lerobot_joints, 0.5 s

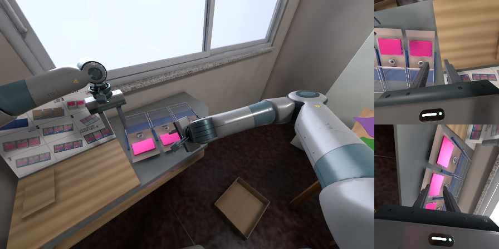R joints 86 33 -98 130 -144 72 -10, 598 -25 84, 62 33 -71, 63 33 71, 43. L joints 92 39 -83 95 -88 98 84, 639 220 140, 0 0 -100, -46 89 0, 49. Torso joints 583. Base. Head -9 40. Camera 141 -13 557, 75 -12 -65, -16 -99 0
{"right_j1.pos": 86.0, "right_j2.pos": 33.3, "right_j3.pos": -98.0, "right_j4.pos": 130.4, "right_j5.pos": -143.7, "right_j6.pos": 71.8, "right_j7.pos": -10.3, "right_grip.pos": 33, "left_j1.pos": 91.6, "left_j2.pos": 38.7, "left_j3.pos": -82.5, "left_j4.pos": 95.5, "left_j5.pos": -87.9, "left_j6.pos": 98.0, "left_j7.pos": 84.3, "left_grip.pos": 39, "t1.pos": 583.5, "forward.pos": 0.0, "left.pos": 0.0, "turn_left.pos": 0.0, "pan.pos": -9.2, "tilt.pos": 40.4}

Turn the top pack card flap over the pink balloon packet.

{"right_j1.pos": 86.1, "right_j2.pos": 33.1, "right_j3.pos": -98.0, "right_j4.pos": 130.6, "right_j5.pos": -143.7, "right_j6.pos": 72.2, "right_j7.pos": -10.1, "right_grip.pos": 33, "left_j1.pos": 91.7, "left_j2.pos": 39.0, "left_j3.pos": -82.4, "left_j4.pos": 96.0, "left_j5.pos": -87.9, "left_j6.pos": 98.0, "left_j7.pos": 84.6, "left_grip.pos": 39, "t1.pos": 583.5, "forward.pos": 40.3, "left.pos": -34.4, "turn_left.pos": -10.5, "pan.pos": -9.2, "tilt.pos": 40.4}
